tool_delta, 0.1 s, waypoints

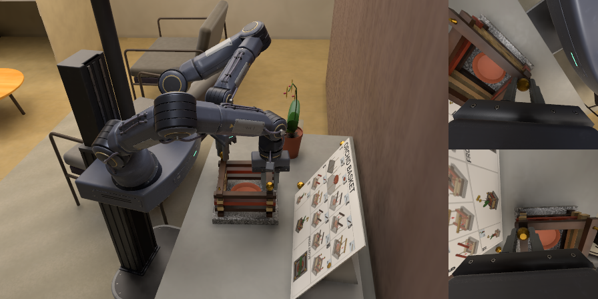R 96 787 869, 0 100 -1, -100 0 3, 25. L -52 788 1040, 0 100 0, -57 0 82, 25. Base. Camera 937, -4 59 81, 100 6 0

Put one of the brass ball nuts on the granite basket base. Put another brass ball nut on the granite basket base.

R500501502501499555510 L500499501500500558510 B500500500
